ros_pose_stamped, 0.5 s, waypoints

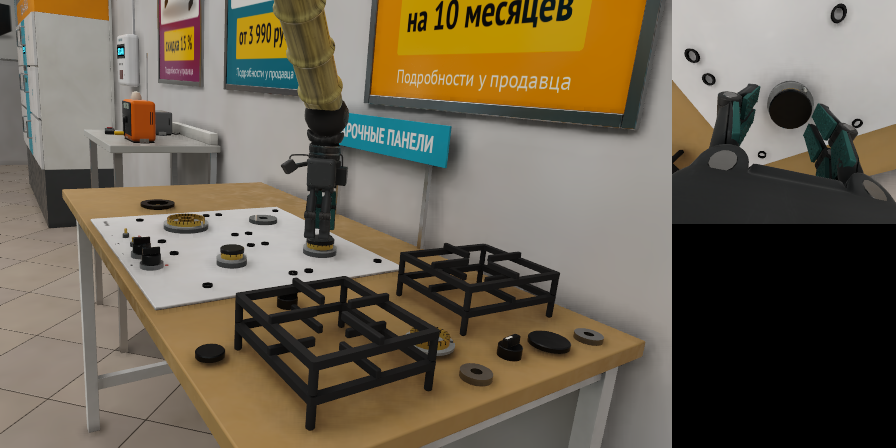R 793 -320 66, 0 0 -100, 77 64 0, 70. Base. Camera 70 -1113 344, 68 70 -24, 73 -68 7
pose: {position: {x: 0.7930, y: -0.3202, z: 0.0661}, orientation: {x: 0.424, y: 0.906, z: 0.001, w: 0.002}}
gripper: {position: 0.0697}
base: {forward: 0.0000, left: 0.0000, turn_left: 0.000}

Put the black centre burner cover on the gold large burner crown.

pose: {position: {x: 0.6590, y: -0.4026, z: 0.1011}, orientation: {x: 0.361, y: 0.932, z: -0.001, w: 0.000}}
gripper: {position: 0.0601}
base: {forward: 0.0001, left: 0.0000, turn_left: 0.000}
